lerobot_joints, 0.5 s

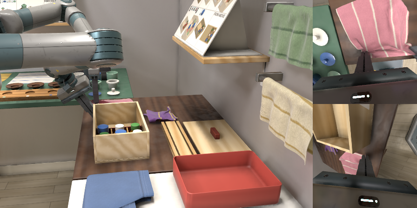R joints 92 0 -111 127 -132 84 48, 456 107 33, 49 18 -85, -87 11 -48, 2. L joints 106 54 -123 129 84 -68 72, 465 287 34, 0 0 -100, 0 -100 0, 2. Torso joints 630. Base. Camera 476 -1122 532, 18 92 -35, 98 -19 0
{"right_j1.pos": 91.6, "right_j2.pos": 0.1, "right_j3.pos": -111.4, "right_j4.pos": 126.9, "right_j5.pos": -132.0, "right_j6.pos": 84.0, "right_j7.pos": 48.4, "right_grip.pos": 1, "left_j1.pos": 105.7, "left_j2.pos": 54.5, "left_j3.pos": -123.4, "left_j4.pos": 128.6, "left_j5.pos": 83.8, "left_j6.pos": -68.5, "left_j7.pos": 72.5, "left_grip.pos": 2, "t1.pos": 630.2, "forward.pos": 0.0, "left.pos": 0.0, "turn_left.pos": 0.0}

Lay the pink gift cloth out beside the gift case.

{"right_j1.pos": 90.2, "right_j2.pos": -0.9, "right_j3.pos": -112.8, "right_j4.pos": 127.5, "right_j5.pos": -134.3, "right_j6.pos": 85.6, "right_j7.pos": 50.2, "right_grip.pos": 0, "left_j1.pos": 104.4, "left_j2.pos": 54.7, "left_j3.pos": -123.8, "left_j4.pos": 129.4, "left_j5.pos": 81.8, "left_j6.pos": -67.9, "left_j7.pos": 73.7, "left_grip.pos": 2, "t1.pos": 630.1, "forward.pos": 0.0, "left.pos": 0.0, "turn_left.pos": 0.0}
